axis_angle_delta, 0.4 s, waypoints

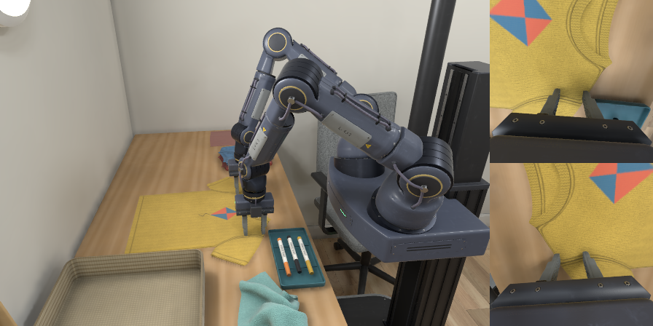R 429 -268 794, 0 0 -100, 100 3 0, 44. L 421 -21 794, 0 0 -100, -100 -2 0, 44. Base. Camera 518 886 1473, -7 -89 -44, -100 9 -2

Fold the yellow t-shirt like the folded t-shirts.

right position: -0.1 0.0 -0.5; gripper: 3.7
left position: -0.1 0.0 -0.6; rotation: 0.40 0.92 -0.05 0.4; gripper: 3.8
base: 0.0 0.0 0.0
